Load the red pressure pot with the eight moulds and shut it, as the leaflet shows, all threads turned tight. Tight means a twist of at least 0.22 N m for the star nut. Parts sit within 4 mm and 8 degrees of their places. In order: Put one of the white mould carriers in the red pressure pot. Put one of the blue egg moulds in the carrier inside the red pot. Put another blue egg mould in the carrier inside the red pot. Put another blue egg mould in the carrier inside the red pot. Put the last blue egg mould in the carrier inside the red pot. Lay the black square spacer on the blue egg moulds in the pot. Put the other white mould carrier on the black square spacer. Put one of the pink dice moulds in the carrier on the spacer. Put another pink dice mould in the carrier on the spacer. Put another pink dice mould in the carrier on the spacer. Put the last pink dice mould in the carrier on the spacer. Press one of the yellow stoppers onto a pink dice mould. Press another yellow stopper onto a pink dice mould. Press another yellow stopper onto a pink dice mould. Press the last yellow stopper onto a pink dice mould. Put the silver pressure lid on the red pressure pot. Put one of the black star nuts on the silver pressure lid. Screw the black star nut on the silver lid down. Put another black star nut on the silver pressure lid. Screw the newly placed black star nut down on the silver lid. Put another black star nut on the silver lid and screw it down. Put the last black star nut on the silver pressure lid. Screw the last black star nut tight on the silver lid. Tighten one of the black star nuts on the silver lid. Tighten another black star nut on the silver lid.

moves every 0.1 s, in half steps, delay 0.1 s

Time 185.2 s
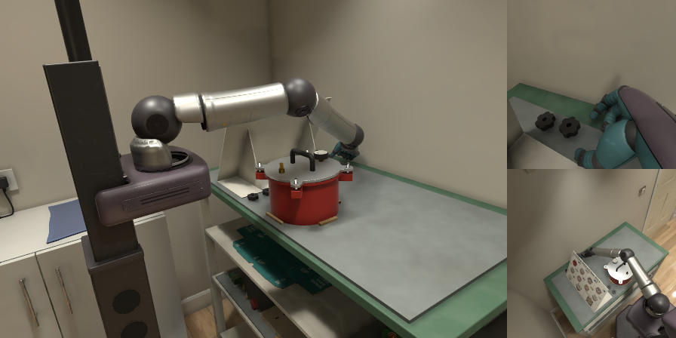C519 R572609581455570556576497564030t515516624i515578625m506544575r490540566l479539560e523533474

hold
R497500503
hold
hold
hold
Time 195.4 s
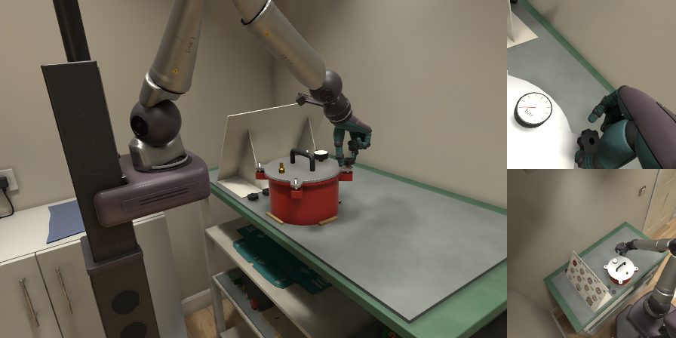C519 R558578478500600500576500565031t513512625i515573625m506544574r490540566l479539559e483464429

R572500505t499514499
R559500461t495514499
R528500429
R479500432t496499500
R444500454t498495500
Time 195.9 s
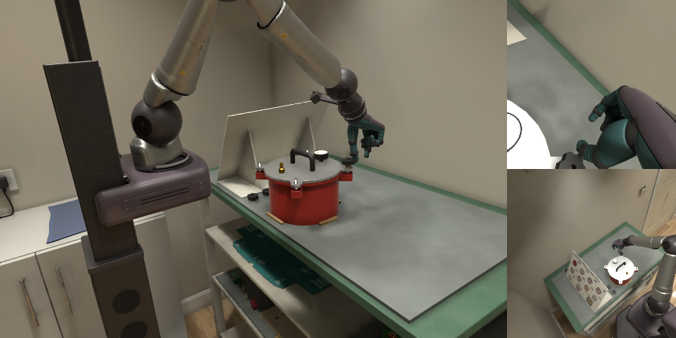C519 R568578479500600500576501565017t516527624i515574625m506544574r490540566l479539559e488468431

R430500500t500493500
R439502539t502492501
R472500566t505493501
R511500573t508498501
R549500548t509505500
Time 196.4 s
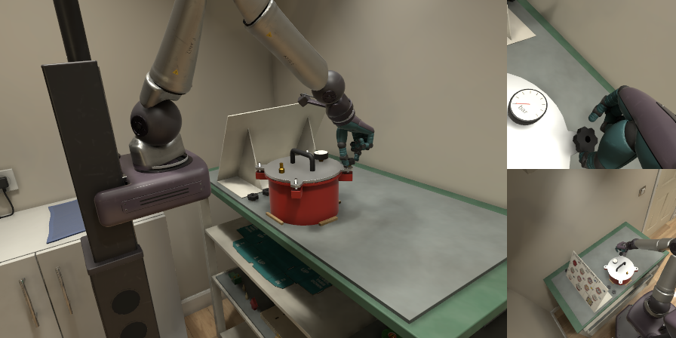C519 R559578477500600500576500565031t509513624i515574625m506544574r490540566l479539559e483465428

R570500511t505511500
R558500465t500514499
R529498432t497511499
R481500430t495505500
R445500450t493498501
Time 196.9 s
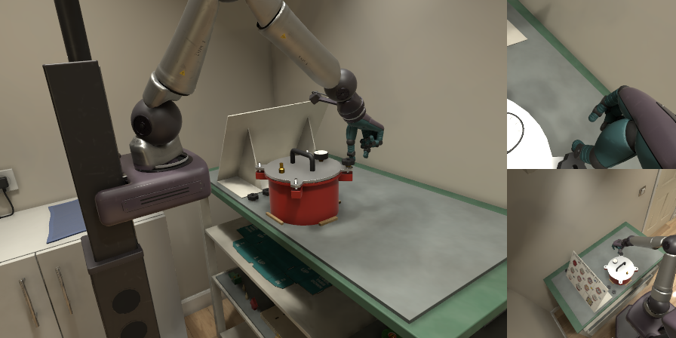C519 R568578479500600500576500565018t523526623i515574625m506544574r490540566l479539559e489468431

R430502496t493492501
R435504537t497488502
R471502568t502489502
R508502577t507494501
R549500550t510503501
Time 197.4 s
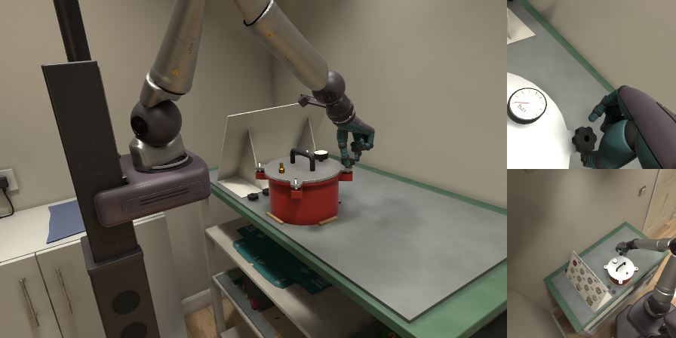C519 R559578478500600500576500565034t507510624i515574625m506544574r490540566l479539559e484465430

R570500513t509513500e539524523
R559500467t502518499
R533500433t497516499
R484500429t495508499
R445500450t493500500
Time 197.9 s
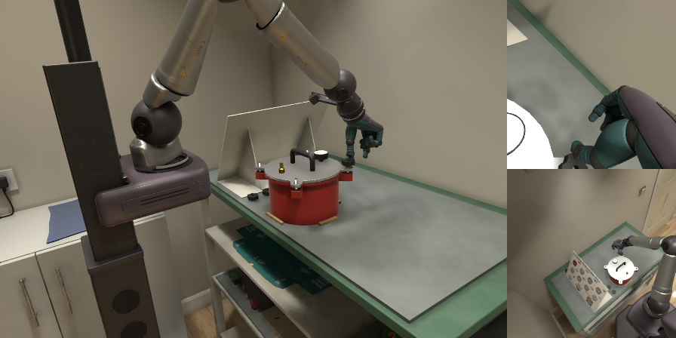C519 R568578479500600500576500565019t523525623i515574625m506544574r490540566l479539559e488468432

R428502495t492494501
R434502539t496490502
R469502568t502489502
R508502577t506494501
R548502552t510503501
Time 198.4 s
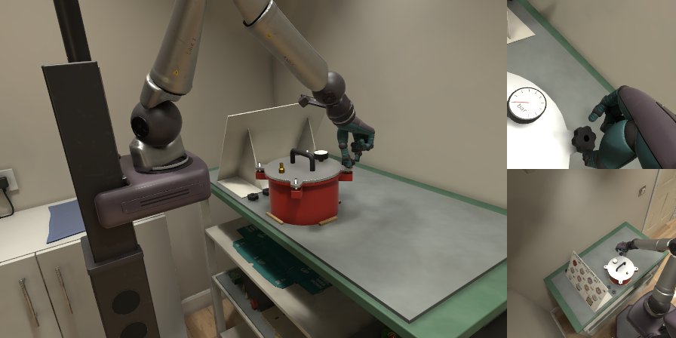C519 R559578477500600500576500565033t504511624i515574625m506544574r490540566l479539559e484465431

R569500514t512513501
R561500468t506521500
R535500434t498522499
R488500429t495512499
R448502449t493502500
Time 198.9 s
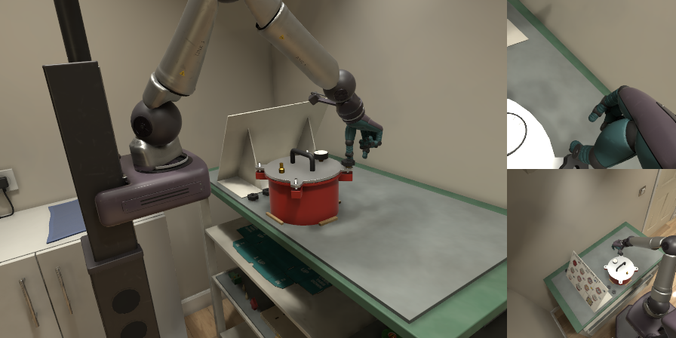C519 R568579479500600500576501564018t525525624i515574625m506544574r490540566l479539559e488468432

R430502496t492495501
R433502537t494490502
R451502566t501487502
R470502570t508489502
R477502539t514498502
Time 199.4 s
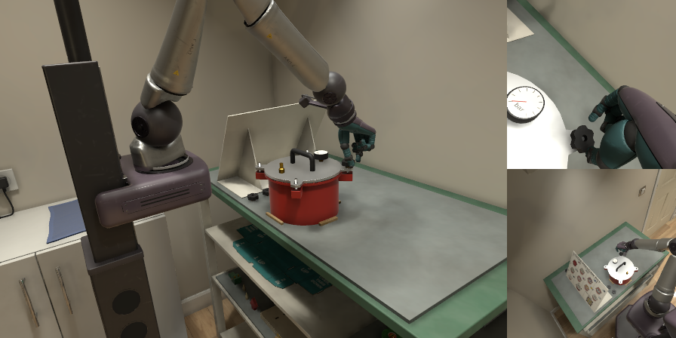C519 R559579476500600499576500564024t501519623i515574625m506544574r490540566l479539559e483465429

R480500496t513507501
R491498459t509507500
R504496449502496501500t502504500
R511498461502470501500t498502500
R509500478500444500500
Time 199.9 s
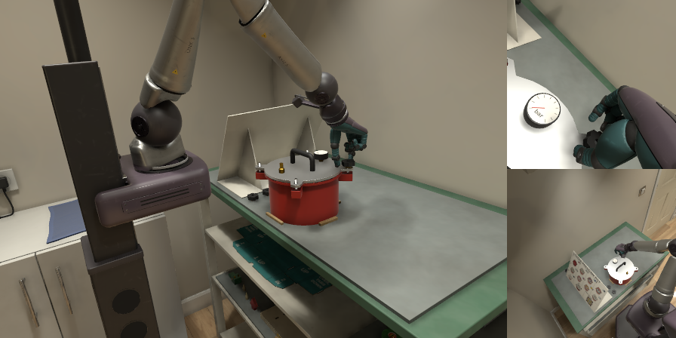C519 R556579477500600500576500565024t518519625i515574625m506544574r490540566l479539559e482465428

R504498489501446498500
hold
hold
R497498501500496500500
hold
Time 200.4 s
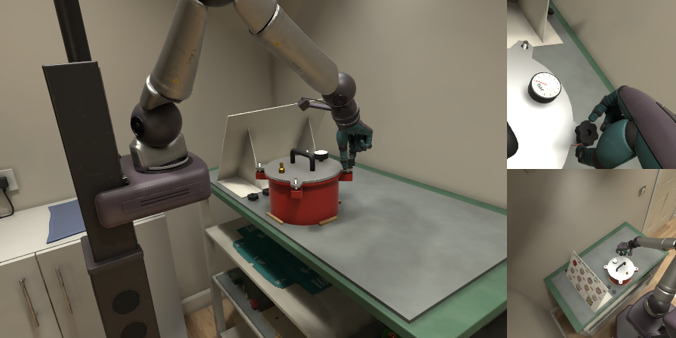C519 R558579473500600500556500583024t515520625i515574625m506544574r490540566l479539559e484471417

hold
R498500499500498500500t500498500i500503500
R498498499
R497496501i500502500
R497490501
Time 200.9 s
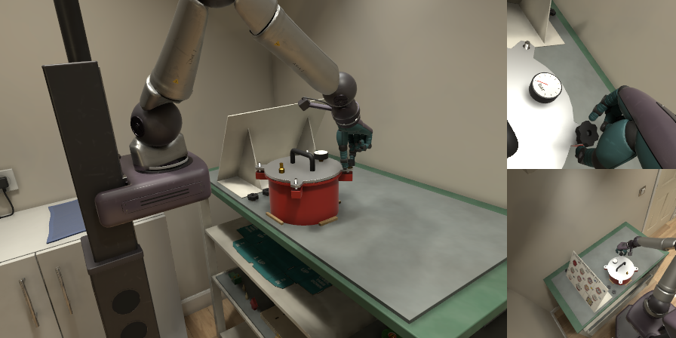C519 R558579474500600500555500583026t515519625i515576625m506544574r490540566l479539559e485471417

R499470502503500503500t500499500e488488511
R502450507508500509500
R508438539512500515500
R515438577516502520500
R523458621522502524500
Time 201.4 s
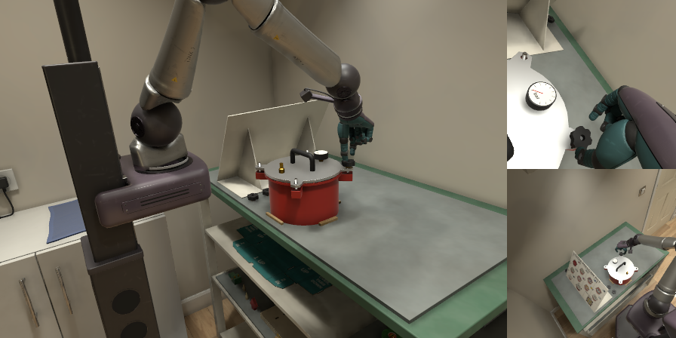C519 R558573475496600503555499583028t515517625i515576625m506544574r490540566l479539559e483469419

R528482649525504527500
R530512664530504531500
R530532668531504534500
R531550666534504537500
R532560664535504535500
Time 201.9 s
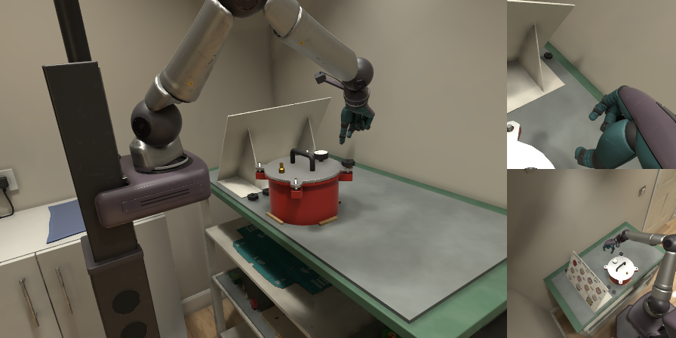C519 R564570507475594522557496582028t515517625i515576625m506544574r490540566l479539559e502481430

R530568662535504535500
R529574659535506535500
R529578659534506532500
R530582657532506530500
R530584657531504527500
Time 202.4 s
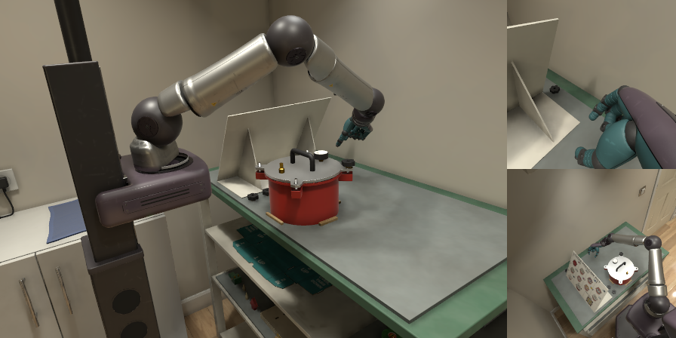C519 R569582537456580541561492579028t515517625i515576625m506544574r490540566l479539559e519503441

R527584652528504524500
R525576635525504521500
R519564614520504515500
R504550583
R489538564
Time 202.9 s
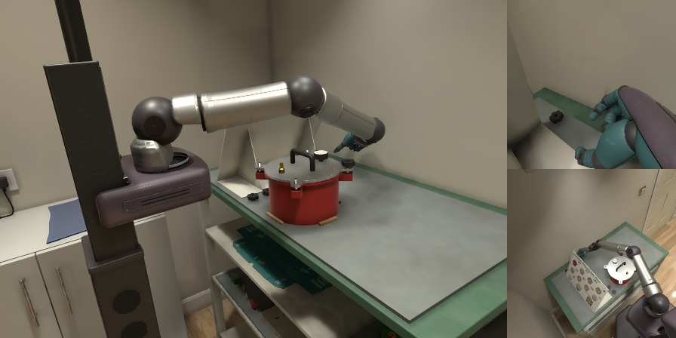C519 R574597567445562555564489576028t515517625i515576625m506544574r490540566l479539559e525534464

R476532553
R470530553502502501500
R466532556
R464532558
R466526558
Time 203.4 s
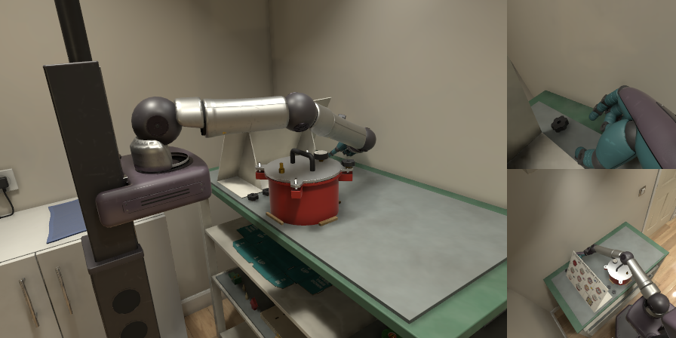C519 R570605580444559558565488575028t515517625i515576625m506544574r490540566l479539559e523543474

R464524558
R467518554
R470514547
R477510532
hold
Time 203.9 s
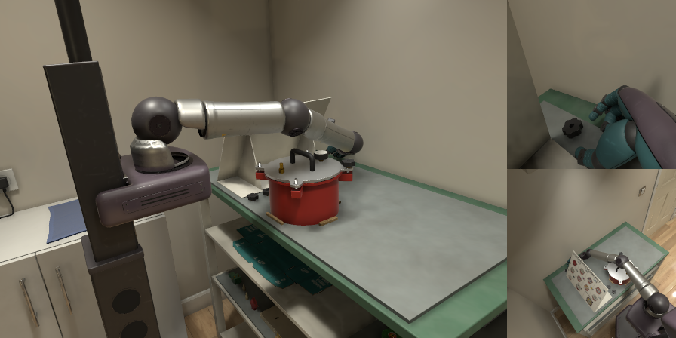C519 R564610591444559558565488575028t515517625i515576625m506544574r490540566l479539559e520548482

hold
hold
R499496497
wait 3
R499496496
hold
hold
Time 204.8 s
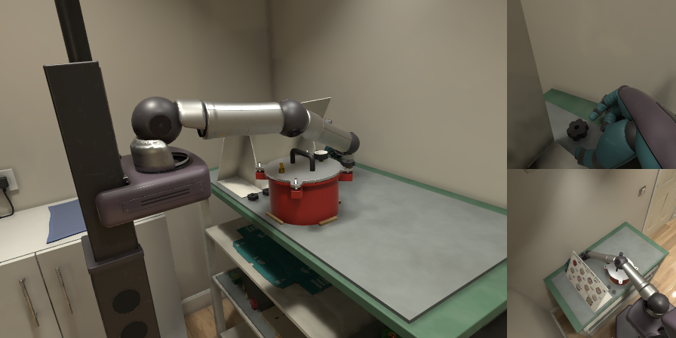C519 R562610594444560558565488575028t515517625i515576625m506544574r490540566l479539559e519548484

hold
hold
R499498497e496498511
Re493488521
hold
Re491484527
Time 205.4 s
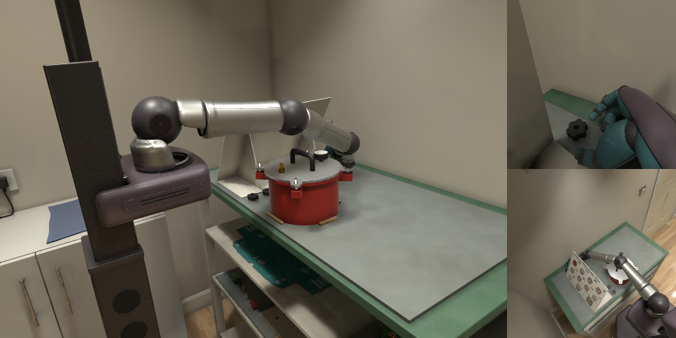C519 R563610593444560558565488575028t515517625i515576625m506544574r490540566l479539559e519547485

Re489484526
hold
Re491490522
hold
hold
